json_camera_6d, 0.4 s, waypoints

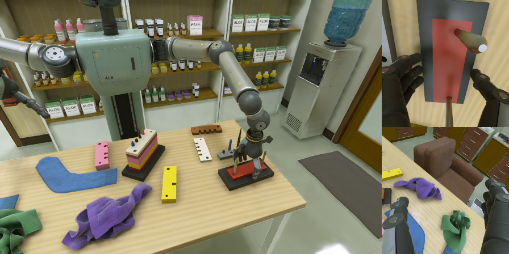R -480 -28 574, 60 77 -21, -50 16 -85, 126, tips 0 -75 145, 23 74 147, 0 74 147, -23 74 147. L 229 162 861, -1 80 60, 36 57 -74, 82, tips 0 53 145, 23 -47 147, 0 -47 147, -23 -47 147. Base. Camera 1481, 1 -81 -58
{"right": {"position": [-0.480, -0.028, 0.574], "rotation": [0.622, -0.615, -0.484, -0.501, 0.163, -0.850], "gripper": 0.126, "thumb": [0.000, -0.075, 0.145], "index": [0.023, 0.074, 0.147], "middle": [0.000, 0.074, 0.147], "ring": [-0.023, 0.074, 0.147]}, "left": {"position": [0.229, 0.162, 0.861], "rotation": [0.934, -0.208, 0.289, 0.356, 0.566, -0.744], "gripper": 0.082, "thumb": [0.000, 0.053, 0.145], "index": [0.023, -0.047, 0.147], "middle": [0.000, -0.047, 0.147], "ring": [-0.023, -0.047, 0.147]}, "base": [0.000, 0.000, 0.000]}

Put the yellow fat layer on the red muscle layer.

{"right": {"position": [-0.481, -0.028, 0.575], "rotation": [0.622, -0.616, -0.483, -0.501, 0.162, -0.850], "gripper": 0.126, "thumb": [0.000, -0.075, 0.145], "index": [0.023, 0.074, 0.147], "middle": [0.000, 0.074, 0.147], "ring": [-0.023, 0.074, 0.147]}, "left": {"position": [0.198, 0.093, 0.805], "rotation": [0.999, -0.038, -0.011, 0.013, 0.566, -0.824], "gripper": 0.079, "thumb": [0.000, 0.049, 0.145], "index": [0.023, -0.047, 0.147], "middle": [0.000, -0.047, 0.147], "ring": [-0.023, -0.047, 0.147]}, "base": [0.000, 0.000, 0.000]}
